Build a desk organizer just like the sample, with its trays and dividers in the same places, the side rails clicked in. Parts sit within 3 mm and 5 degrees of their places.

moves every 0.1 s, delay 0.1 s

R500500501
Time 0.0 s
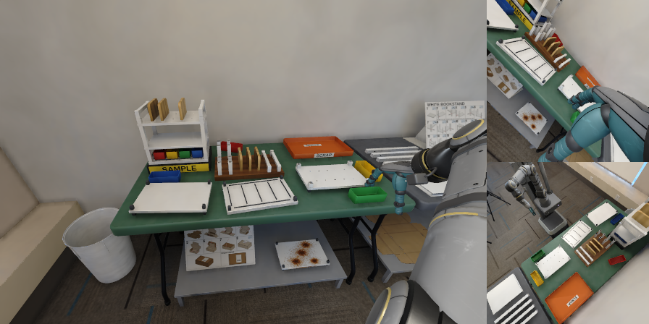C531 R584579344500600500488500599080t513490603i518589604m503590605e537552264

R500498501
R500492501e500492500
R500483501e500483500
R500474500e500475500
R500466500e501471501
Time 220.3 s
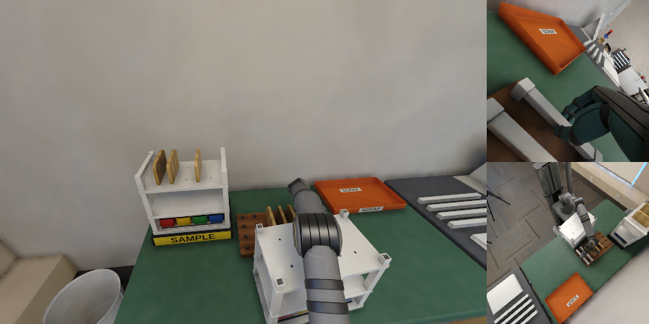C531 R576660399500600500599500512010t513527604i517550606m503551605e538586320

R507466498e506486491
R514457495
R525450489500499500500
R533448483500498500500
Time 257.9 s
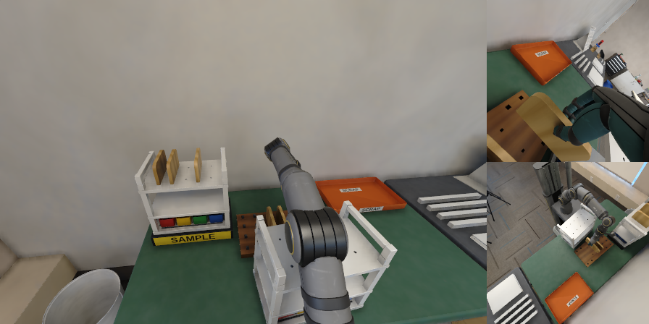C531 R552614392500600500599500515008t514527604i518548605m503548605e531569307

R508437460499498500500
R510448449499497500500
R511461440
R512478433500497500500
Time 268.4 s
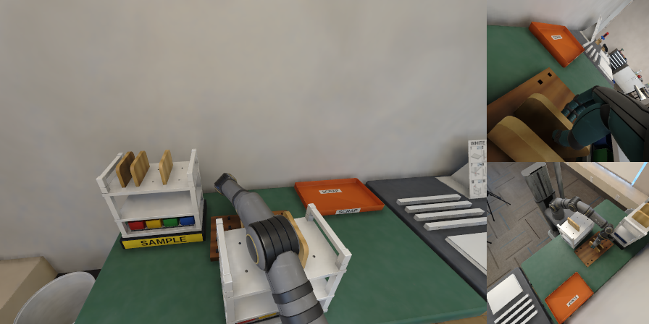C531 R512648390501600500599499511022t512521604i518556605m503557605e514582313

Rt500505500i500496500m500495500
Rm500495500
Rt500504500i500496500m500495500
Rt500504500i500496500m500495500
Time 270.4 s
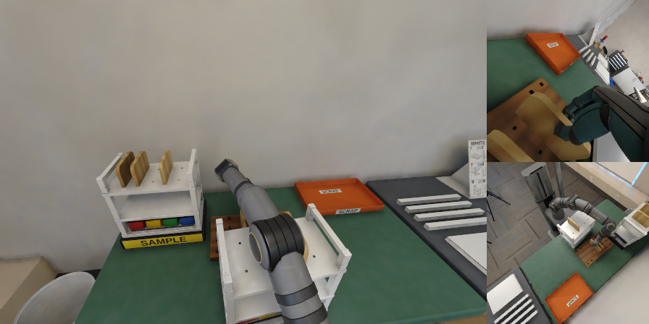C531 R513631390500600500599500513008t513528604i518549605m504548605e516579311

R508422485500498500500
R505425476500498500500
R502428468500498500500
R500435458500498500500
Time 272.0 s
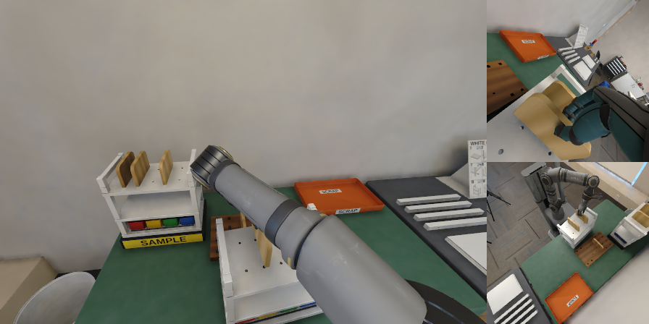C531 R511593332500600501598500521008t512528604i518549605m504549606e534550262

hold
R500500500
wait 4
R500500501
R500500501500499500500
hold
hold
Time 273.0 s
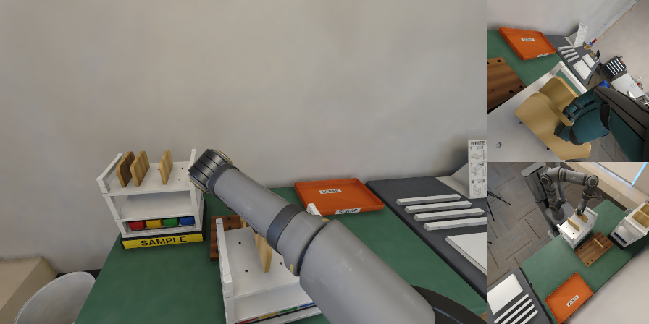C531 R511593331500600500598500521008t512528604i518549605m504549606e535550261

hold
hold
R501501501500500499500
R501503502500499498500
R501505502
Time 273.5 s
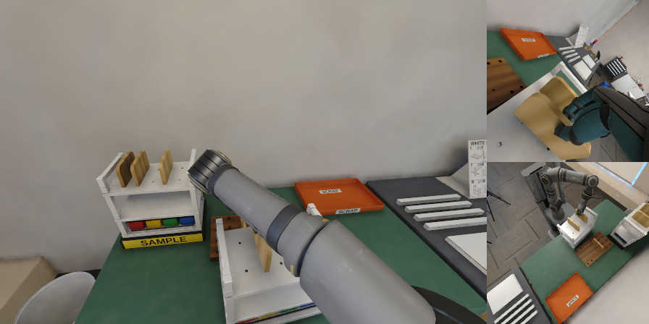C531 R511593331500600500598500522008t512528604i518549605m504549606e535550261

R501506502
R501507501
R501508501
R500508501
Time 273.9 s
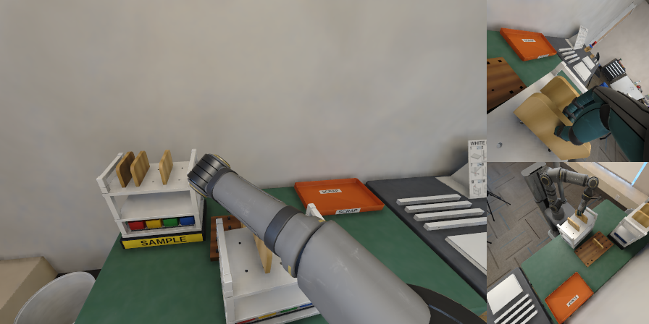C531 R511595331502600500597498523008t512528604i518549605m504549606e534550261

R500508501
R501508500
R501507500
R501505500
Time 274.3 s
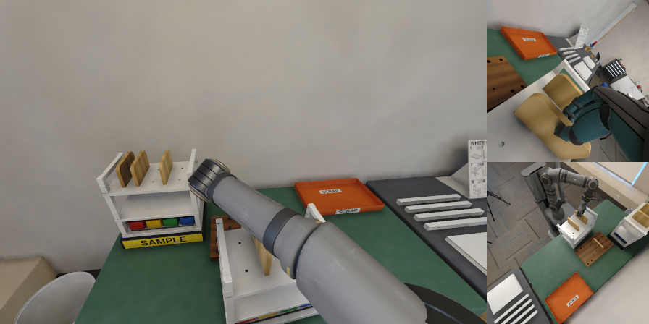C531 R511598331502600500597498523008t512528604i518549605m504549606e534550261

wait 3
R501501501t500504499i500498499m500497499
Rt500501500i500499500m500499500
Rt500499500i500501500m500501500
Rt500499500i500502500m500502500
Rt500498500i500503500m500503500
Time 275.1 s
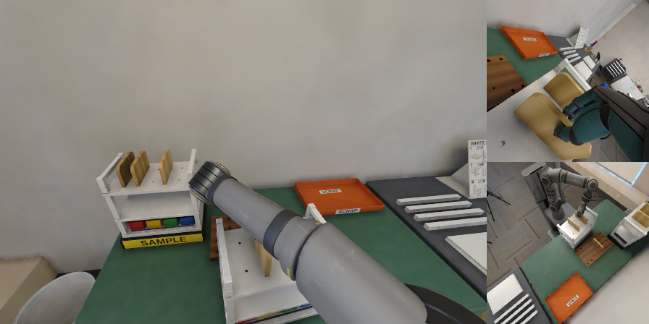C531 R511599331502600500597498523010t512526605i518550605m504549606e534550261

Rt500498500i500503500m500503500
Rt500495500i500506500m500507500
hold
Rt500497500
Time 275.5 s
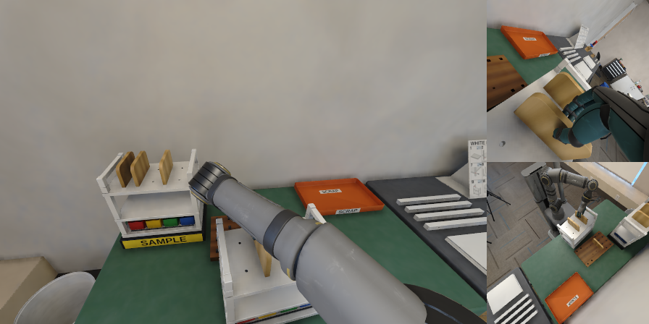C531 R511599331502600500597498523018t512523605i518554605m504555606e534550261

hold
R501496501
R501487502
R505476506
R513469516
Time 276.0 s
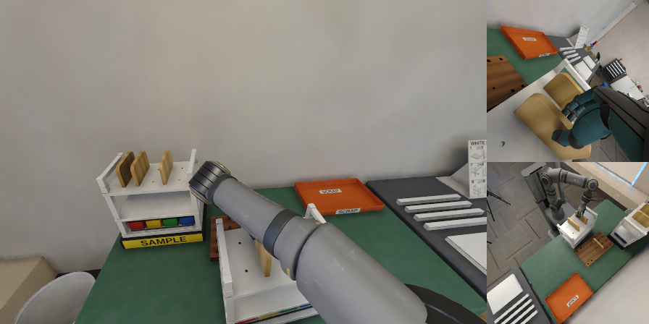C531 R511598331502600500597498523023t512521605i518557605m504557606e534550261

R524467527
R535472540
R545479549499501499500
R552486555
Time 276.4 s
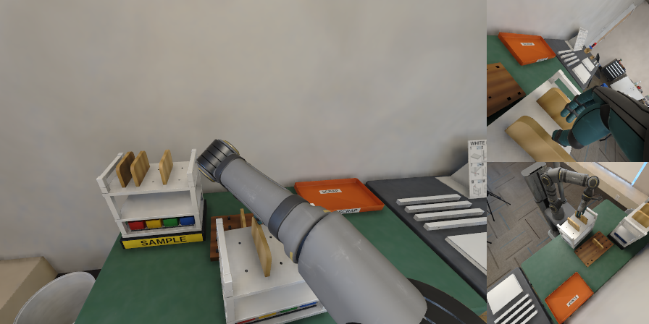C531 R516589337501600500597499523023t512521605i518557605m504557606e534550263

R556493556500501499500
R558499556501501500500
R560506554501501500500
R560514551501501500500
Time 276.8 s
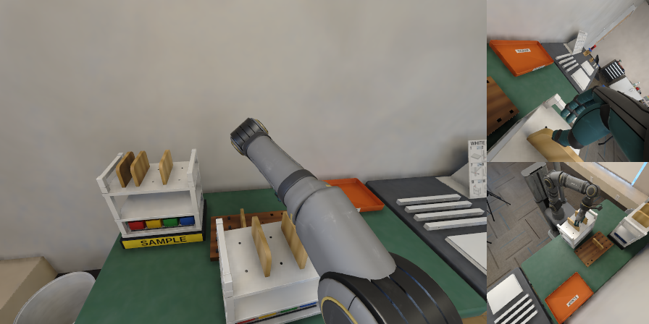C531 R531586353502600499598499521023t512521605i518557605m504557606e531551272

R561522548
R560530544501501500500
R559537540501501500500
R558544535
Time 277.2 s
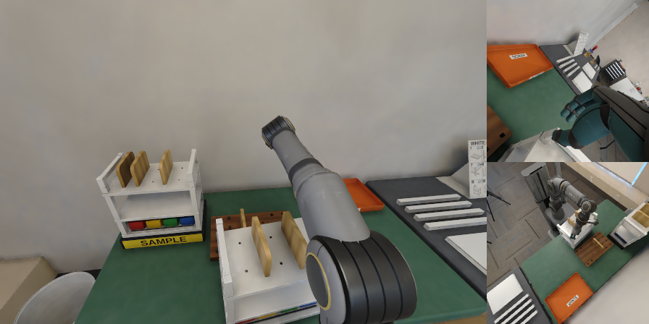C531 R549591367501600499598499520023t512521605i518557605m504557606e531554282

R555547530501501500500
R548547524501501500500
R539541518
R525528511
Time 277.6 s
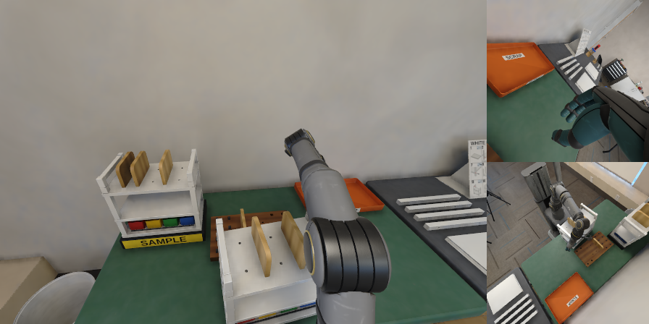C531 R565604376501600499598499519023t512521605i518557605m504557606e533558291

R514516506
hold
hold
hold
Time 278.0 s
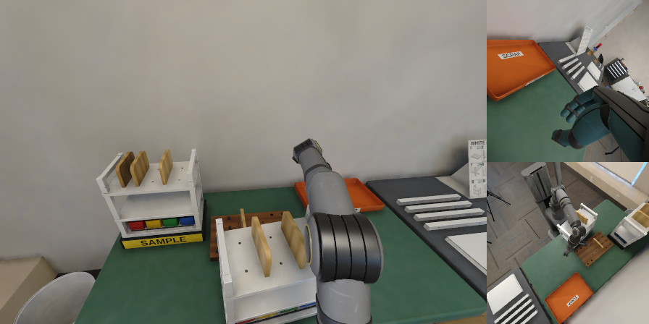C531 R571611379501600499598499519023t512521605i518557605m504557606e534559294

hold
B500501500
B500508500
B500519500
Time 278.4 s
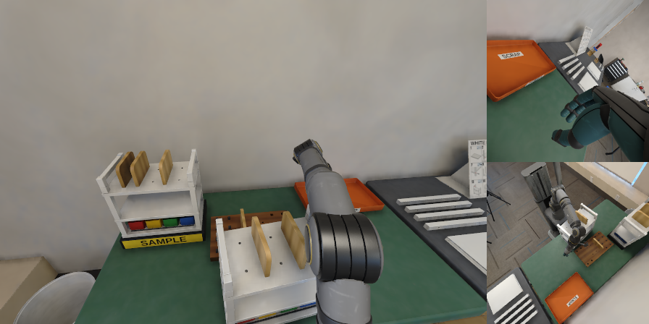C531 R571611379501600500598499519023t512521605i518557605m504557606e534559294

B500533500
B500544500
B500555499
B500562499
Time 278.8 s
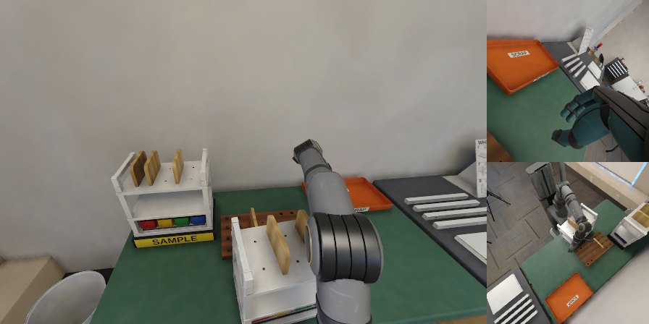C531 R571616382501600500598499520023t512521605i518557605m504557606e536565296

B500568499
B500571500
B500571500
B500569500
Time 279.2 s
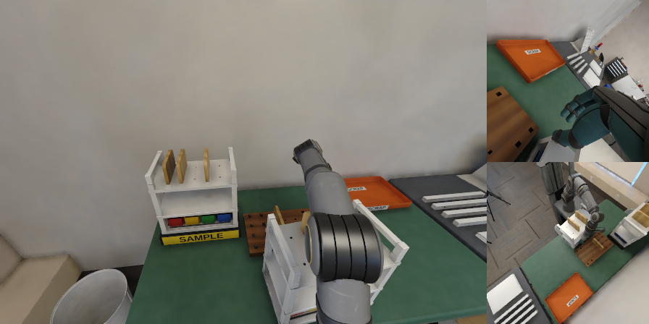C532 R566615380501600500598499518023t512521605i518557605m504557606e532564296

B500564499
B500557499
B500547500
B500536500
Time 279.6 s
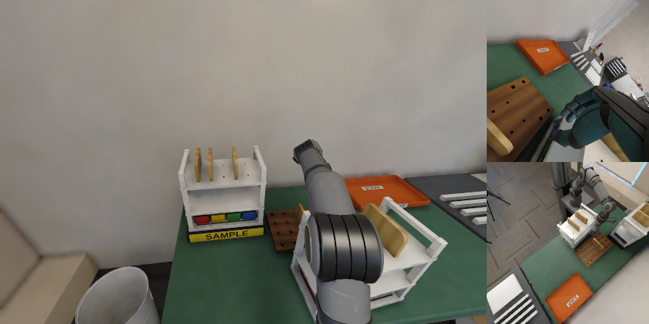C531 R569615379502600500598498520023t512521605i518557605m504557606e535563294

B500524500
hold
hold
hold
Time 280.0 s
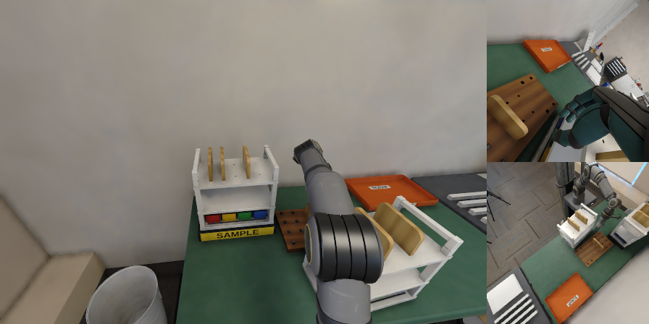C532 R573614381502600500598498520023t512521605i518557605m504557606e536562295

hold
hold
hold
hold
R502509510500501500500
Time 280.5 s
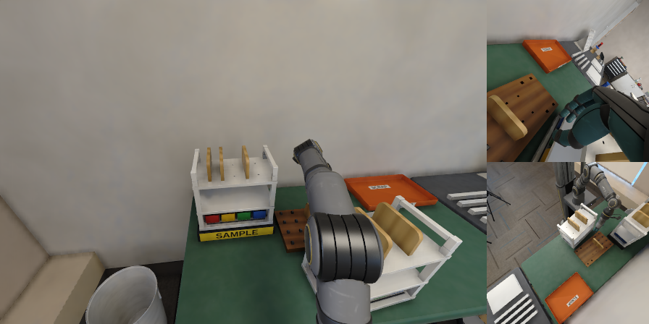C531 R573612381501600500598499520023t512521605i518557605m504557606e537561296

R504519520500502501500
R505533530500503501500
R504542535500503501500
R503548535501504501500
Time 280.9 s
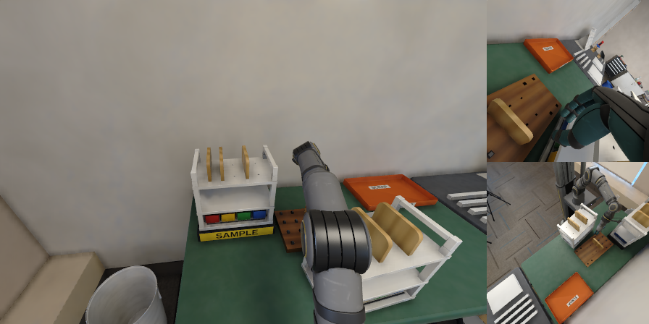C531 R574617387501600499598499518023t512521605i518557605m504557606e537564301

R501550533
R501548528501503500500
R500541523501503500500
R500529515
